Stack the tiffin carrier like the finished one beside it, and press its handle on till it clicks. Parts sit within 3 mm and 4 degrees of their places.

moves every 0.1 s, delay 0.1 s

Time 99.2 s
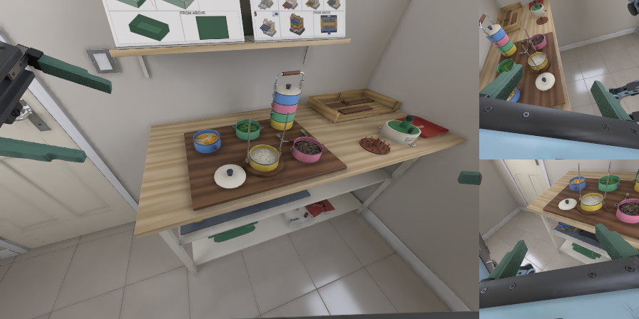C543 R582550280420537547551501586110e630595214 L451529303584548525504539408110e362554252 E499543

hold
B500500504
B501501515
B501502531
B501504545
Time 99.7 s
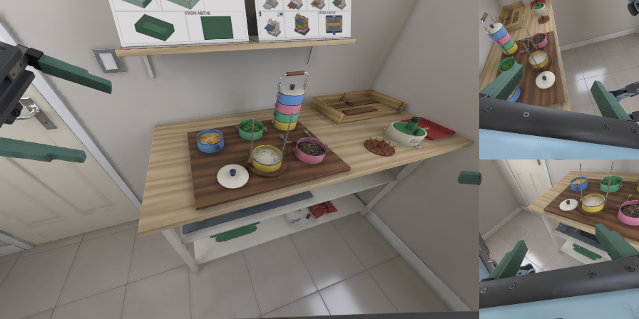C543 R582550280420537547551501586110e630595214 L450529303584548525504539408110e362554252 E498543

B502505556
B503505565
B503505570
B502505571
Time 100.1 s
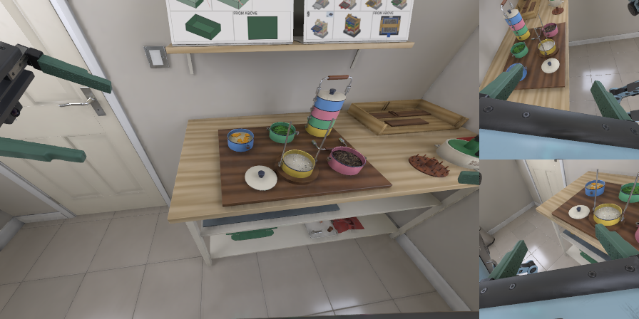C543 R582550280420537547551501586110e630595214 L450529303584548525504539408110e362554251 E499543

B502505568
B502505562
B502504553
B501503542
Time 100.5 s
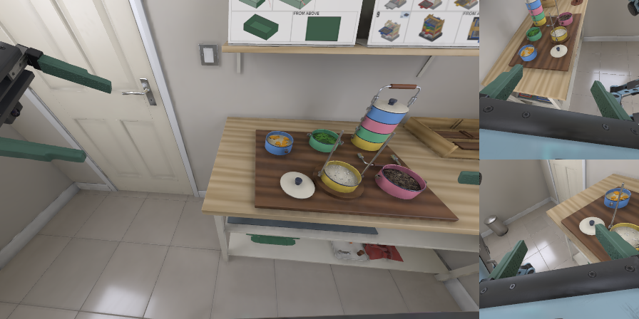C543 R582550280420537547551501586110e631595214 L451529303584548525504539408110e362554252 E499543

B501502528
B501501513
hold
hold
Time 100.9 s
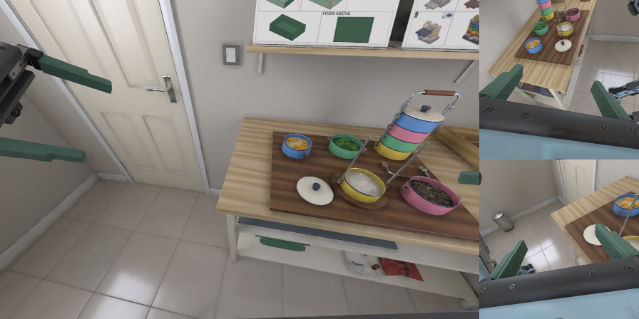C543 R582550280420537547551501586110e631595214 L451529303584548525504539408110e362554252 E499543

hold
hold
hold
hold
R502500521497505499460
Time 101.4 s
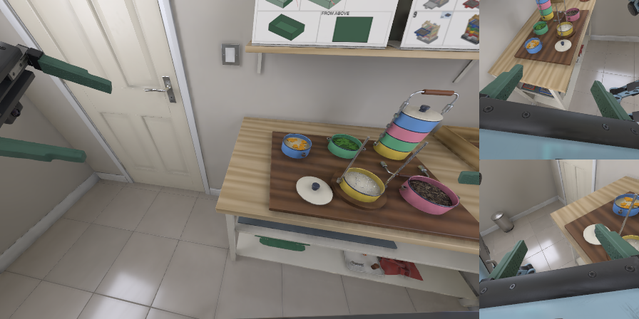C543 R582550280420537547551501586110e630595214 L451529303584548525504539408110e362554252 E499543

R505501543495511497460
R506501553494513496460
R507500556493514496460
R507500556493515496460
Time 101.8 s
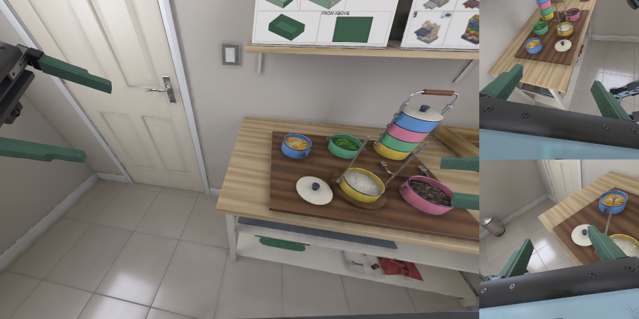C543 R584551298429544555563505577074e639580220 L451529303584548525504539408110e362554252 E499543

R507501555494516496462
R508500555494515496500
R508500556494515496500
R508502555494516496500
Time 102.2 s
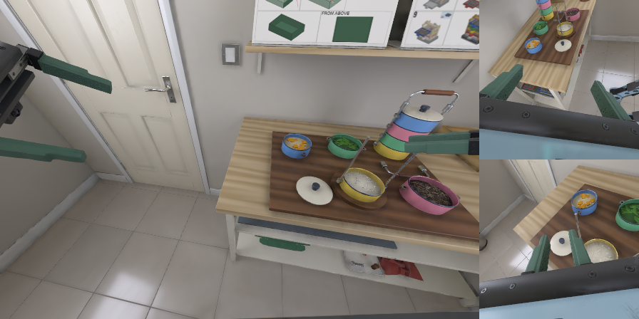C543 R587551322445554563579509561029e646553227 L451529303584548525504539408110e362554252 E499543

R508504554494515496500e494416524
R507508553494515496500
R506515553493515496500
R507520551493516496500
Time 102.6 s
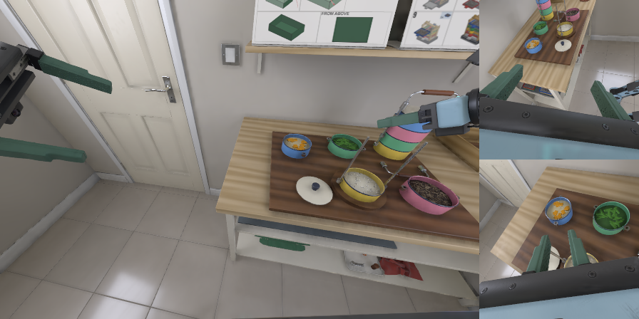C543 R591555348465565567592509539029e640520241 L451529303584548525504539408110e362555252 E499543

R506526549493516496500
R506531545494515496500
R506534542494515496500e467490548
R506536540494515496500e467500548
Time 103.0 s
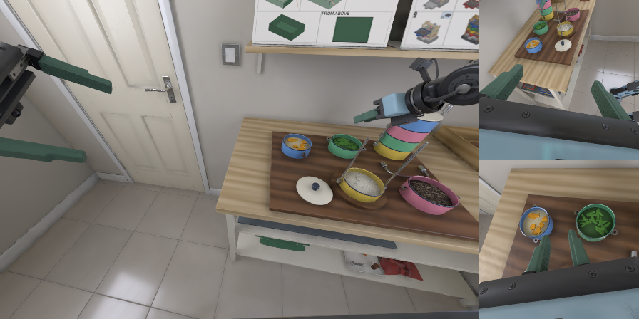C543 R594567366482573566598507519029e626509262 L451529303584548525504539408110e362555252 E499543

R505538539494514496500e464506549
R504539538494513496500e468518545
R503542533494512497500e476533540
R503540522496509498500e487535527
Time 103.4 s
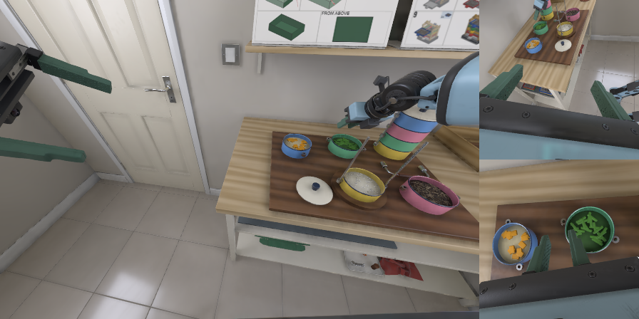C543 R596583382499580560600502498029e613517281 L451529303584548525504539408110e362554252 E499543

R502534509e496526514
R501520502
R500506500
hold
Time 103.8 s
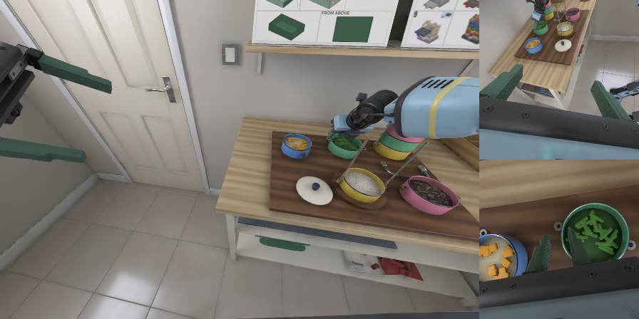C543 R597595386504582558600501492029e612524285 L450529303584548525504539408110e362554252 E499543

hold
R501510500
R502518499499500500500
R502521499
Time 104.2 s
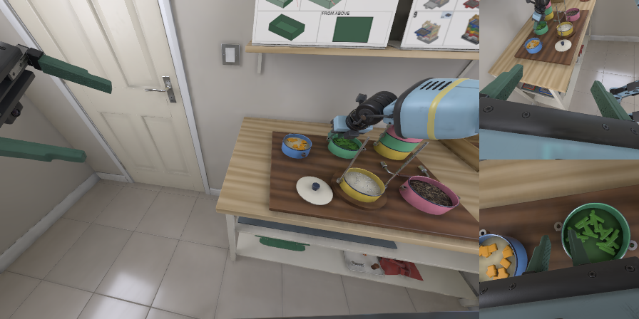C543 R597598386504582558600501492029e612525285 L451529303584548525504539408110e362555252 E499543

R500516500
R500510500
hold
hold
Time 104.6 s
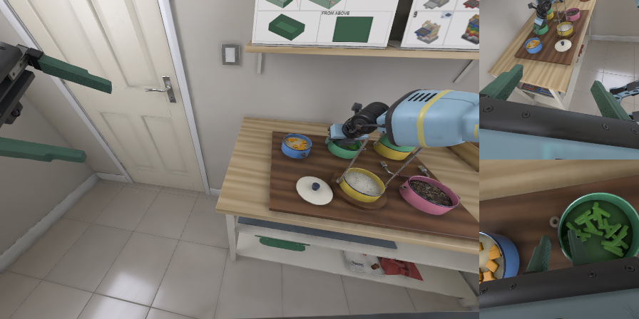C543 R597603386504582557600501492029e611527286 L451529303584548525504539408110e362555252 E499543

R500500500500500500471
hold
hold
hold
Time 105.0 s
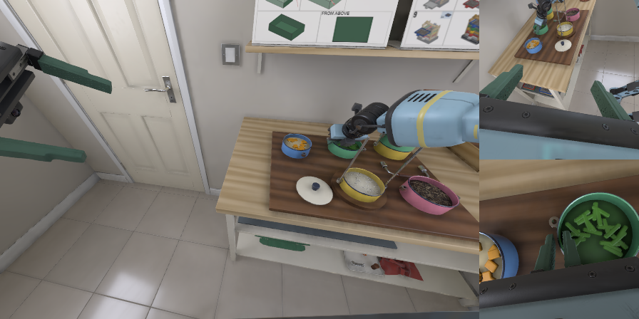C543 R597603386504582557600501492003e611527286 L451529303584548525504539408110e362555252 E499543

hold
hold
R500499500
R500491500
R500481500
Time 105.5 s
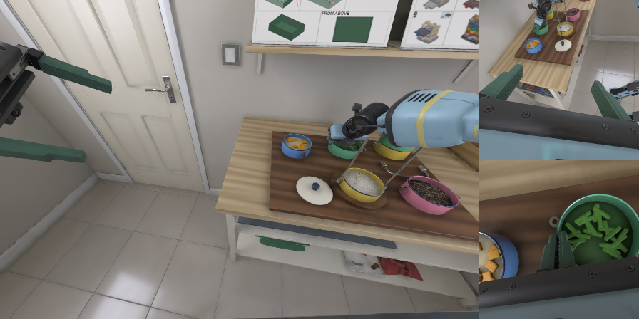C543 R597602386503582557600501492003e611527286 L451529303584548525504539408110e362555251 E499543

R500473500
R500472499
R500482499
hold
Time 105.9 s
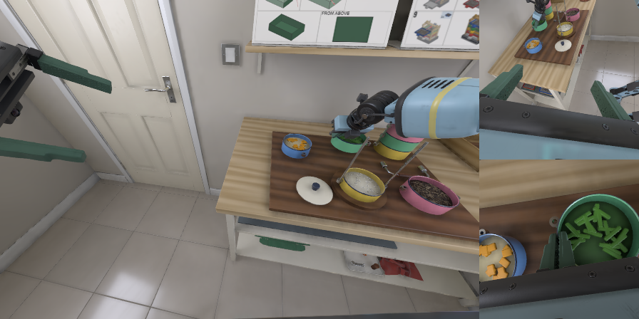C543 R597592386503582557600501492003e612522284 L451529303584548525504539408110e362554252 E499543

hold
hold
R498487491500497500500
R496474481500495500500e516486481
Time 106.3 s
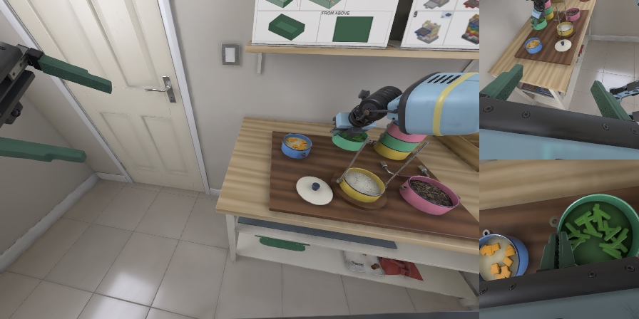C543 R597592385503582557600501493003e613521282 L451529303584548525504539408110e362555251 E499543

R495464474501493500500e522484473
R494463471500492499500
R493461469500492499500
R493462468500492500500
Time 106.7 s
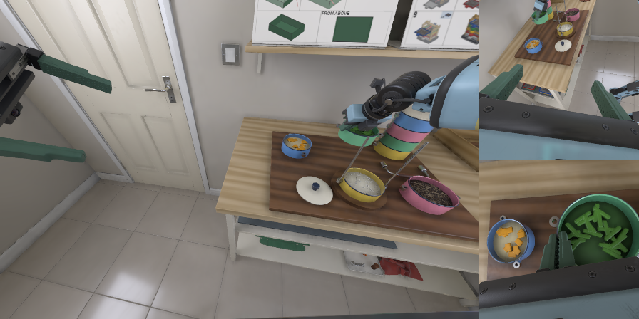C543 R594574372496581558600501505003e622514270 L450529303584548525504539408110e362555252 E499543

R493463467500492500500
R493464465500492500500
R492467463500492500500e519501470
R492471461500492500500
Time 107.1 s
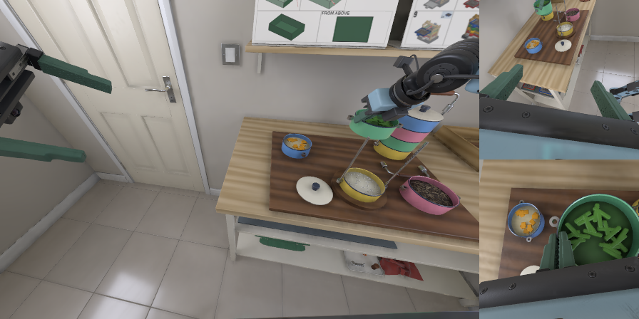C543 R591561359490581558599501516003e630511257 L451529303584548525504539408110e362555252 E499543

R492474458500492500500
R491476456500492500500
R491479455499492500500
R491484458499492500500
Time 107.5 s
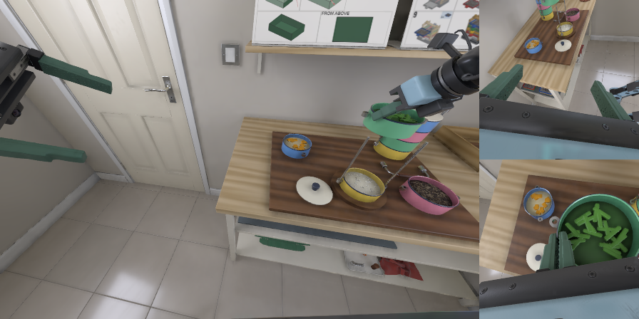C543 R587549338482581556596501529003e638515244 L451529303584548525504539408110e362555252 E499543

R493499469500494500500
R496514481500496500500
R499522492
R500520498
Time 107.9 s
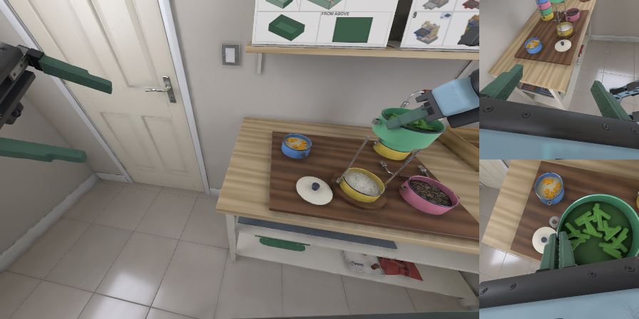C543 R585552329478581555594501535003e642522238 L450529303584548525504539408110e362555252 E499543

R500512500
R500504500
hold
hold
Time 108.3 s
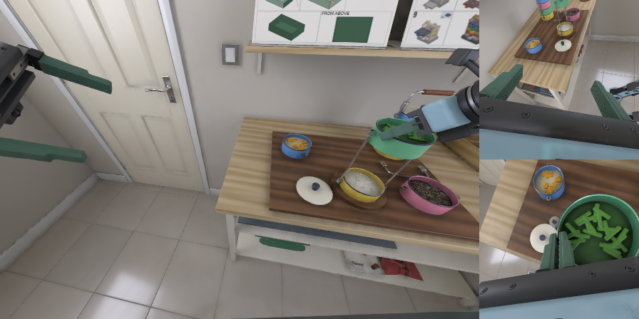C543 R585556329478581555594501535003e642523238 L451529303584548525504539408110e362555252 E499543

R500502499501500499500
R500504498
R500507499
R500511500
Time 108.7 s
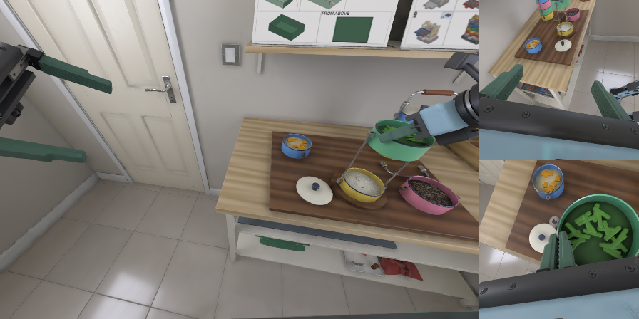C543 R585558329479580556594501535003e642525238 L451529303584548525504539408110e362555252 E499543

R500522500
R500531500
R500538500e504518500
R501539499e502515501
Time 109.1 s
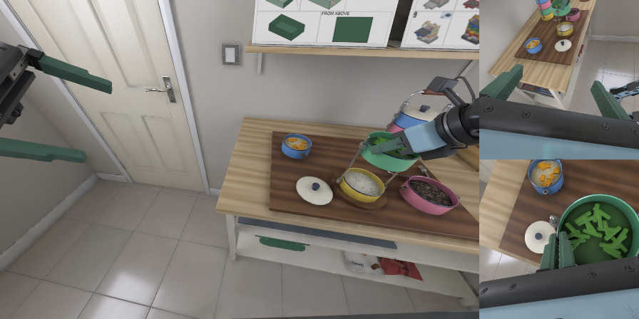C543 R585570329479580556594501535003e644530238 L451529303584548525504539408110e362555252 E499543

R500540499500500499500e502512501
R500538500e501510503
R500532500e501506502
R500524500
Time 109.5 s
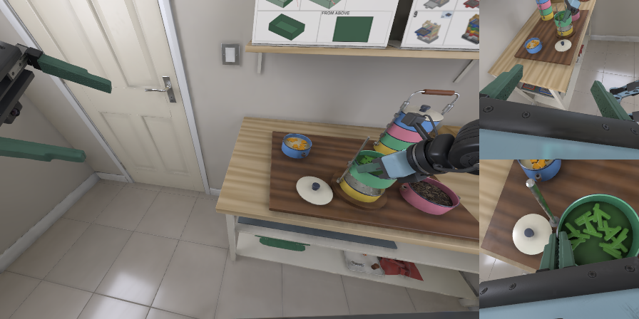C543 R585587328479580556594501535003e644534238 L451529303584548525504539408110e362554252 E499543

R500517499
R500511499500500500519
hold
R501502499
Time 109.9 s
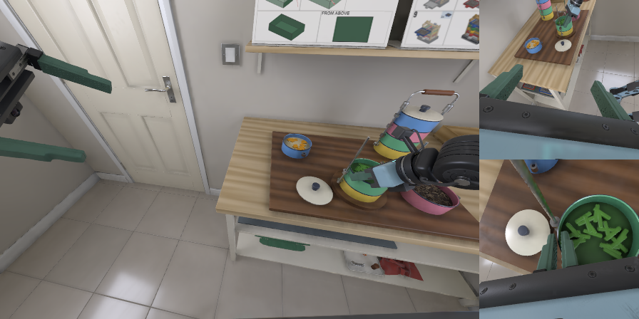C543 R585591328478580556594501535022e644535239 L451529303584548525504539408110e362555252 E499543

hold
hold
hold
R503488496
R505473490
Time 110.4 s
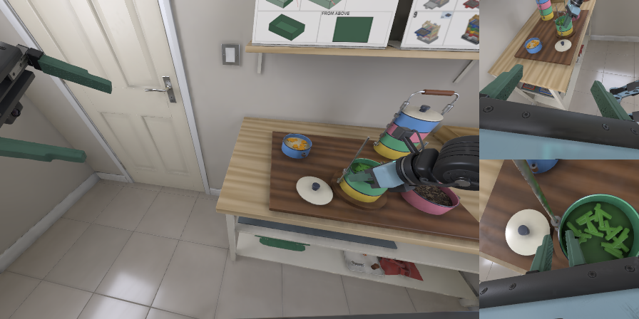C543 R585590327479580555594501535022e645535237 L451529303584548525504539408110e362555252 E499543

R510462486
R518463484500500500506
R531478487
R543496491499500500500
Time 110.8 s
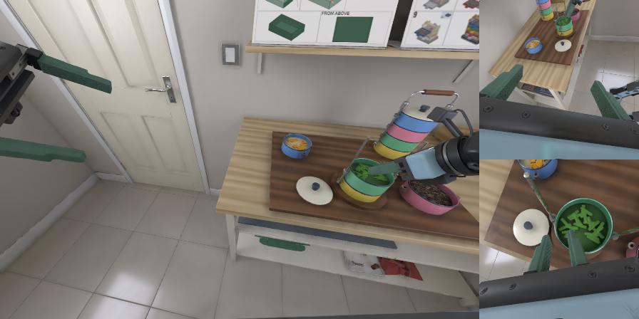C543 R596576321479580556594500535028e647547228 L451529303584548525504539408110e362555252 E499543

R550509494
R550514496499500500500e497532481
R549516497499500500500
R548518497
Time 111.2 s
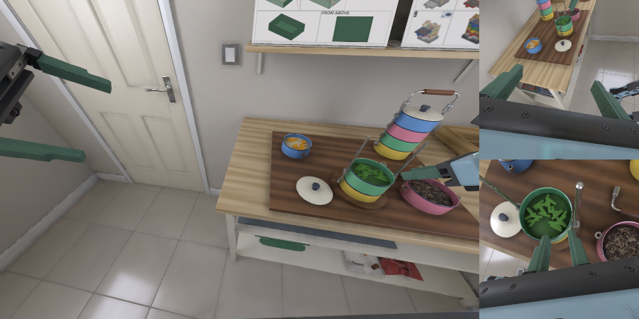C543 R615580320479581555594501535028e645562220 L451528303584548525504539408110e362554252 E499543

R546521497499500500500
R541525497
R527527498
R511527499
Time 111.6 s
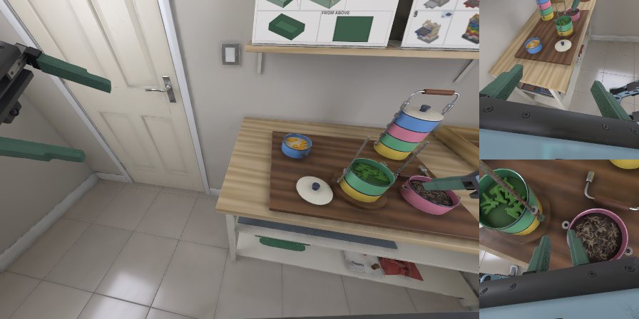C543 R632591319478581555594501535028e643569216 L450528303584548525504539408110e362554252 E499543

R502516500
hold
hold
R500508500
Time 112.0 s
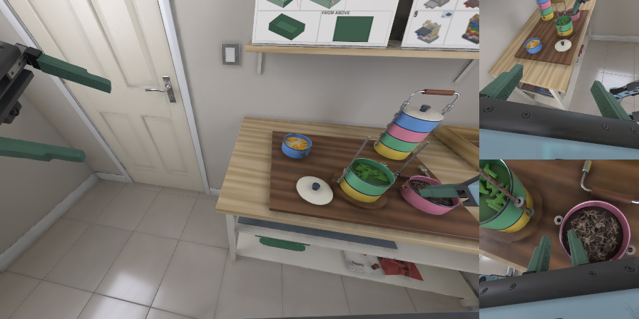C543 R632595319479581555594501535028e643570215 L451528303584548525504539408110e362554252 E499543

R499515500500501499500
R499517500
R500514500
R501508500
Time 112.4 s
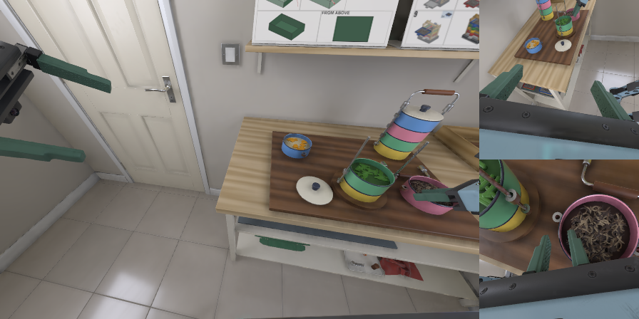C543 R632601319480581555594500534028e642572214 L451528303584548525504539408110e362554252 E499543

R500502500
hold
R500500500500500500472
hold
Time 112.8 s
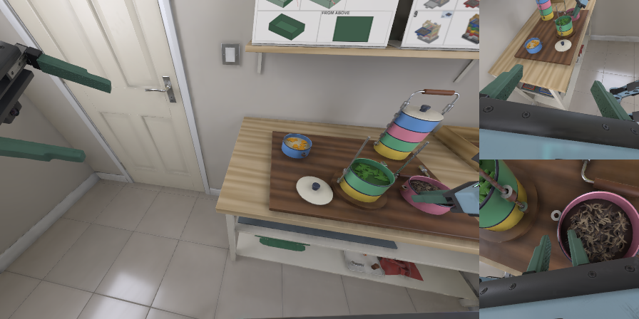C543 R632602319480581555594500534011e642572213 L451528303584548525504539408110e362554252 E499543

hold
hold
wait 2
R499495500
R499486500
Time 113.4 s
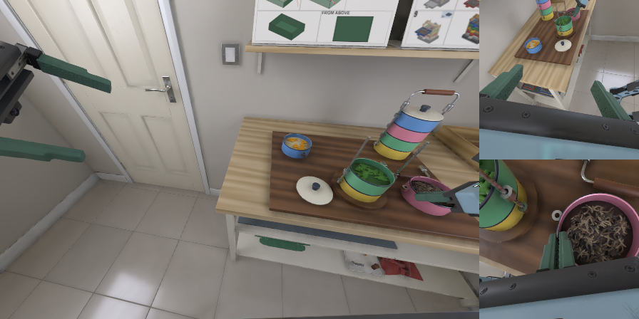C543 R632602319480581555594500534003e642572214 L451528303584548525504539408110e362554252 E499543

R500477501
R500472500
R500476500
R500488500
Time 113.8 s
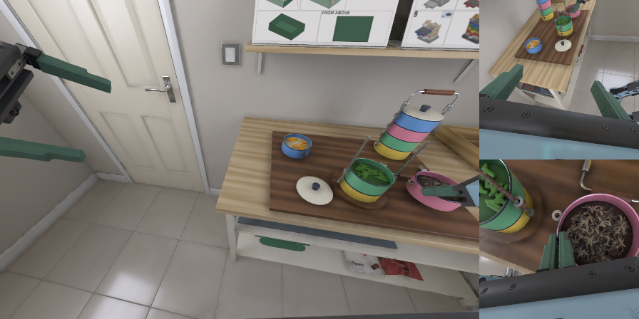C543 R632591319480581555594500534003e643569215 L451528303584548525504539408110e362554252 E499543

hold
hold
R500483500500499499500
R500466500500498499500
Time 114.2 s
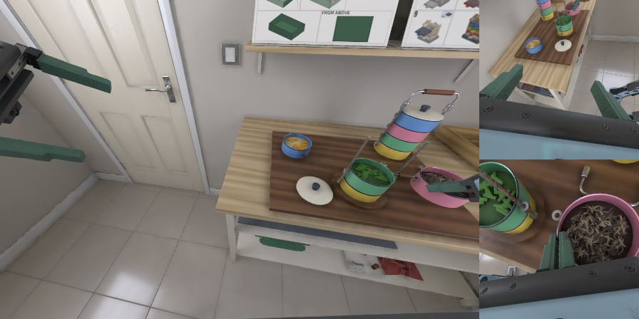C543 R632588319480581554594500535003e644568216 L451528303584548525504539408110e362554252 E499543

R500456500499498499500
R500453499499498500500
R498449500499497499500
R494450501499497499500
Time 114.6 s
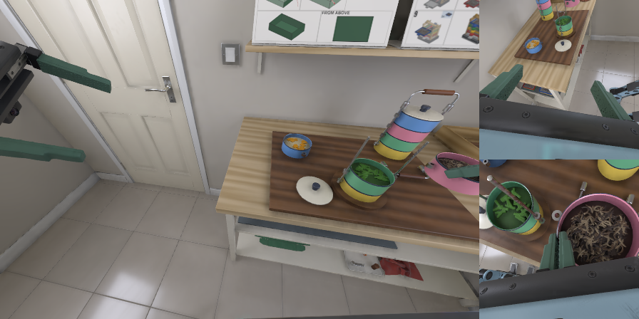C543 R632571318478582553593500537003e646558222 L451528303584548525504539408110e362554252 E499543

R485453503499497499500
R476457504499497499500
R467464506499497499500
R460473507499497500500
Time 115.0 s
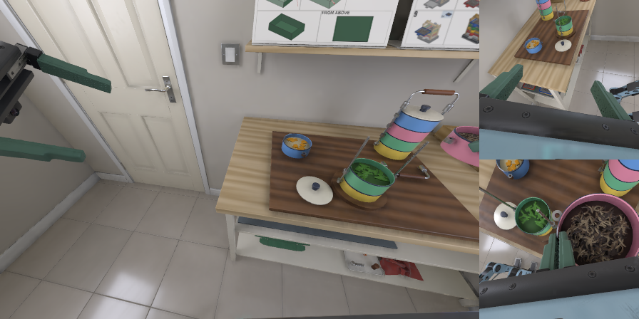C543 R625551320477584550591500542003e646542228 L451528303584548525504539408110e362554252 E499543

R455481508499497500500
R452486509499498499500
R451490509499498499500
R452491509499497500500e490470518
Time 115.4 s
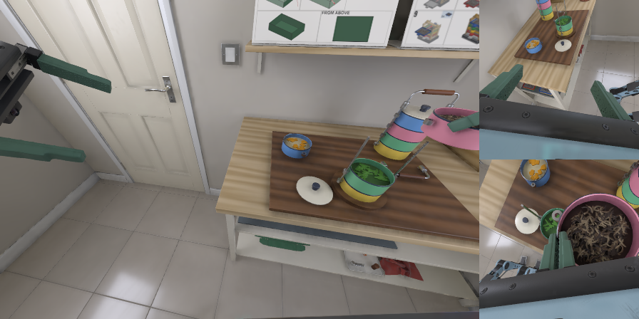C543 R604544323476585546589501545003e644527234 L451528303584548525504539408110e362554252 E499543

R456496508
R463504507500498499500
R478514504
R492521501
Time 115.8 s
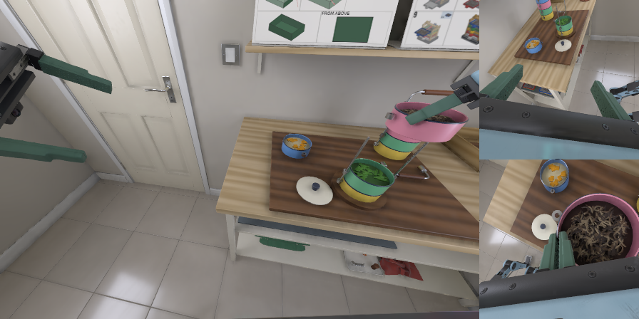C543 R586546327475586544588501548003e640519241 L451529303584548525504539408110e362555252 E499543

R500524500
R502522500500500500500
R501513500
hold
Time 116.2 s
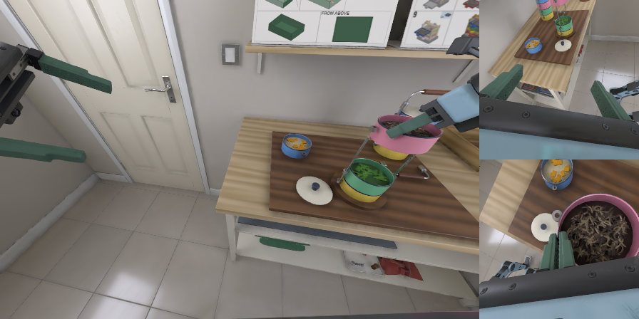C543 R586554327474586544588502548003e641523240 L450529303584548525504539408110e362555252 E499543

hold
hold
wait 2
R501501499503499502500
R502503499504497504500
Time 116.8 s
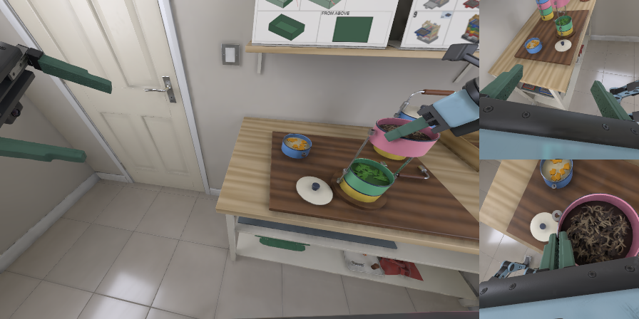C543 R586554327474586544587502548003e642525239 L451529303584548525504539408110e362555252 E499543

R502505499504497503500
R501508499503499502500
R500515499
R500523500
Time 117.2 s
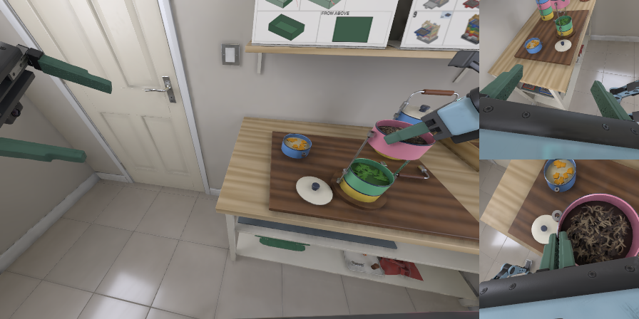C543 R587557326469582548586503551003e644530237 L450529303584548525504539408110e362554252 E499543

R501535500
R501542500
R503544498
R506553499493501500500
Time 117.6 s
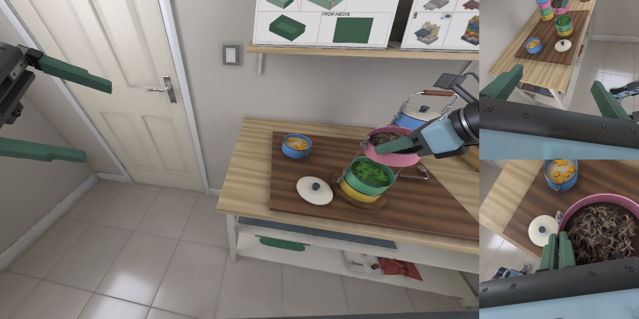C543 R586565328468577555586498552004e646536236 L451529303584548525505540408110e363555253 E499543

R504503504499500500500
hold
hold
hold
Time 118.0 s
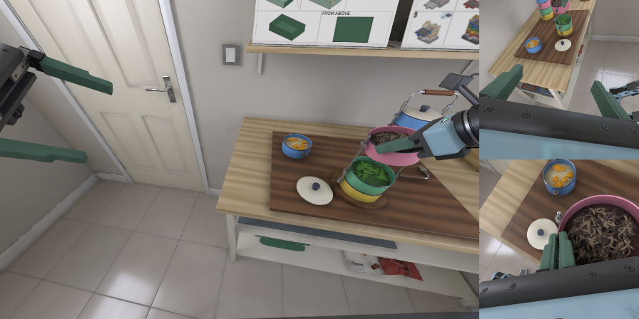C543 R586563327468577555585498552004e645535234 L451529303584548525504539408110e362555252 E499543

hold
R502504502
R502503502
R501503501 L501500501
